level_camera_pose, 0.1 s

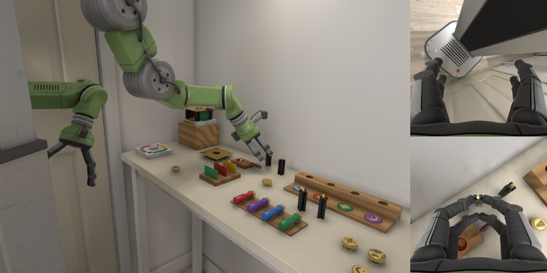R 211 320 903, 59 81 7, 11 0 -99, 10, tips 18 -13 146, 18 13 146, -18 7 143, -18 -5 143. L -395 320 706, -19 85 -49, -81 -42 -41, 126, tips 18 74 147, 18 -74 147, -18 -74 147, -18 74 147. Base. Camera 370, 0 27 96, 100 -1 0
R553580476559581507511500401010t500500500i500500500m500500500r500500500 L401580426481585451419458459126t500500500i500500500m500500500r500500500 B500500500

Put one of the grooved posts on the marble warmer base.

R553575476559581507511500401000t500510496i500484493m500493497r500506497
